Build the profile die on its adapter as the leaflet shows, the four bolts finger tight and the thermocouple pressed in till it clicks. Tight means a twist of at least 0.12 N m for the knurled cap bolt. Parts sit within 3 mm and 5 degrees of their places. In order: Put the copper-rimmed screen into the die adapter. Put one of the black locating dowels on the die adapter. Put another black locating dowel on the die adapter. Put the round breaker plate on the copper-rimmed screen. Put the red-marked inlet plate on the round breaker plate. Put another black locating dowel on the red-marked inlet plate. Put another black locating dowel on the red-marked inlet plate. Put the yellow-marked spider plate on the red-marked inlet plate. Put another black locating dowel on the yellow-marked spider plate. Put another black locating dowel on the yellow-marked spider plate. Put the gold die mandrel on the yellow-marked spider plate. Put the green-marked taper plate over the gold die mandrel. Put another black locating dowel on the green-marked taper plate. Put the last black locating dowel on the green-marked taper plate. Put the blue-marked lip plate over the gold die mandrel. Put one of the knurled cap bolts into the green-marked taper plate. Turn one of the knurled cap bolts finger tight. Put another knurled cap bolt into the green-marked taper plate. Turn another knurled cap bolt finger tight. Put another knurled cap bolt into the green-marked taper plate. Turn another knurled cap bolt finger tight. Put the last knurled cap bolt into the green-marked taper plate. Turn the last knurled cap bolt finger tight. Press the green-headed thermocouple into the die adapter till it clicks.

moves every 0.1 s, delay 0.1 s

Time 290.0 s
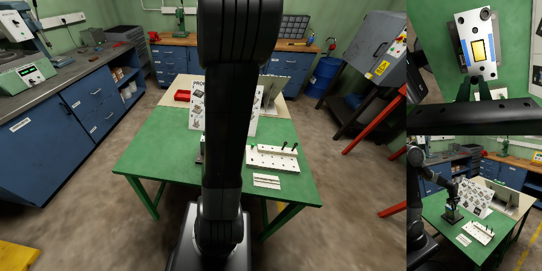C544 R525633377502600500529500596016e509509314

R500500499500558500500
R500500499500558500500
R500500499500558500500
R500500499501558500500
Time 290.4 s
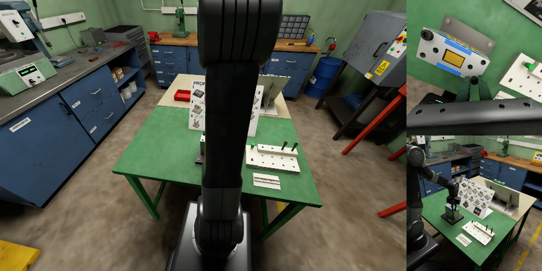C544 R525633377500600498596500527016e509509315

R500500499501559500500
R500500499500559500500
R500500499500558500500
R500500499500558500500
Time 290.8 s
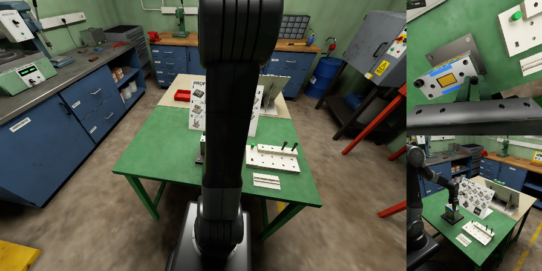C544 R525633377499600499582500442016e509509315

R500500499500558500500
R500500499500558500500
R500500499500558500500
R500500499500559500500
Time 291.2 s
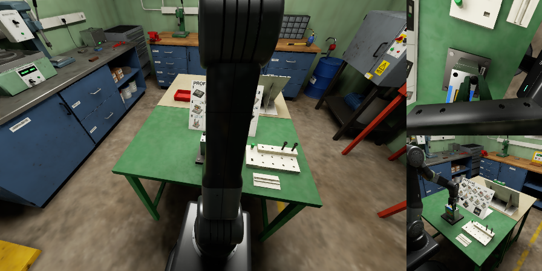C544 R525633377499600500507500400016e509509315

R500500499500559500500
R500500499500558500500
R500500500500558500500
R500500500500558500500
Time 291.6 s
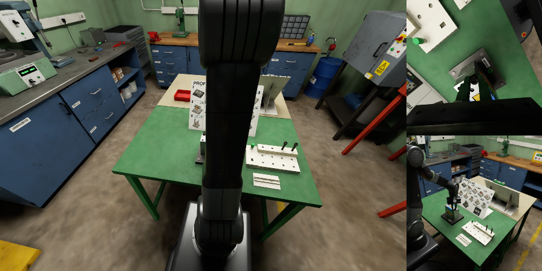C544 R525634377499600501427499432016e510509314

R500500500501545500500
R500500500501522499500
hold
hold
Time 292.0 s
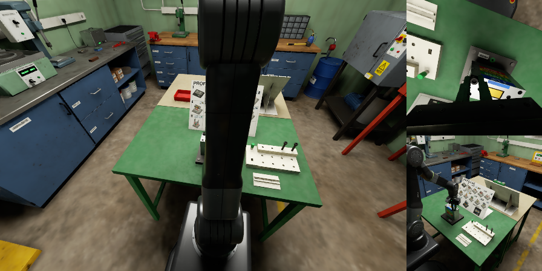C544 R525634377500600502402500478016e509508314

hold
R500499500500500500514
R500499500500500500508
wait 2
R500500499
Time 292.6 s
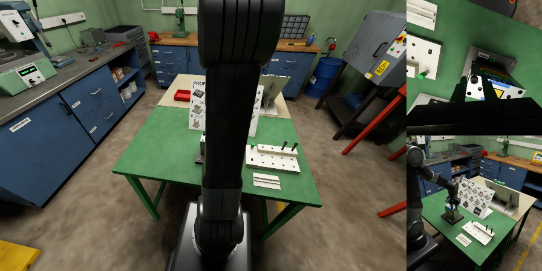C544 R525633377500600502402500478030e509508314

hold
R500500499500488500500
R500500499500466500500
R500500499499451500500
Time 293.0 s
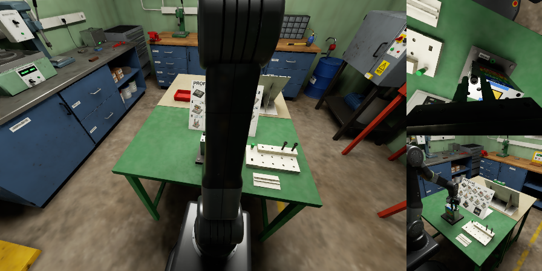C544 R525634377500600502407500464024e509508314

R500499499499447500500
R500499500500446501500
R500500500500446501500
R500500499500447500500
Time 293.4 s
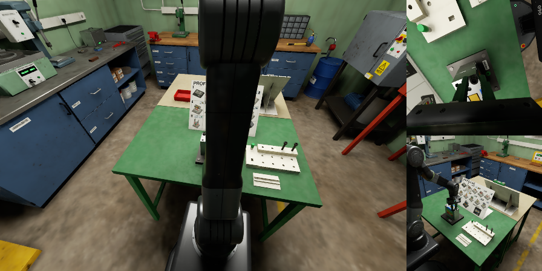C544 R525633377498600500462500408024e509509314

R500499499500447500500
R500499499500446500500
R500500499500446500500
R500500499500446500500
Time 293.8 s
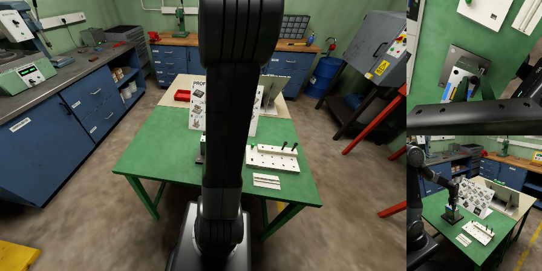C544 R525633377499600499541500409024e509509315

R500500499500446500500
R500500499500447500500
R500499499499447500500
R500499500499446500500
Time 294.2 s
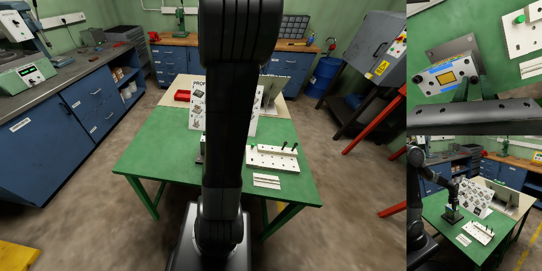C544 R525634377499600499595500467024e509509315

R500500500500446500500
R500500499500447500500
R501499499500447500500
R501499500500458500500
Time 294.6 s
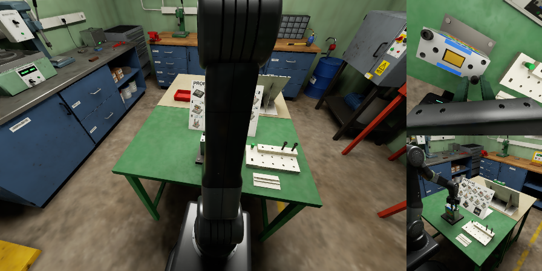C544 R525634377501600498588500547024e509509315

R500500500500480500500
R500500499
hold
hold
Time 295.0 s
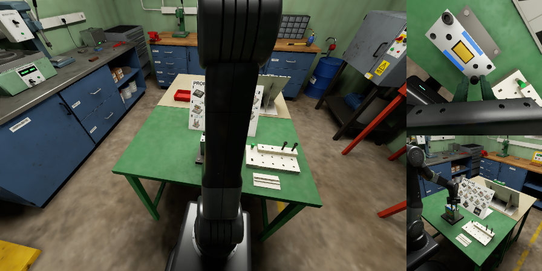C544 R525634377501600499572500569024e509509315

R500500500500500500476
hold
hold
R500499499
hold
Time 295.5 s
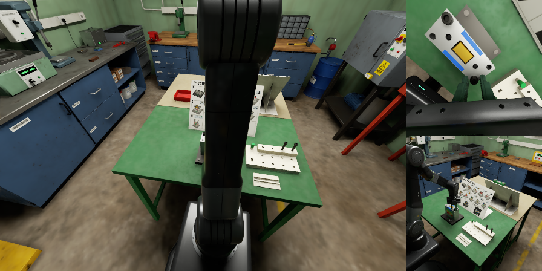C544 R525634377501600499572500569024e509509315

hold
hold
hold
hold
